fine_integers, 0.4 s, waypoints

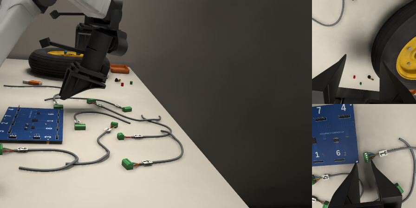R 304 -39 846, -28 3 -96, 4 100 2, 30. L 397 297 923, -2 6 -100, 10 99 5, 75. Camera 147 -1072 1109, 37 89 -25, 93 -36 11
30350,-3880,84621,-504,-28533,-381,3009,39726,29709,92326,-1531,-31180,-873,7500

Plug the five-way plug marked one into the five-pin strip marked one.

30236,-3623,84221,-504,-28533,-381,2509,39726,29706,92326,-1532,-31180,-873,7500
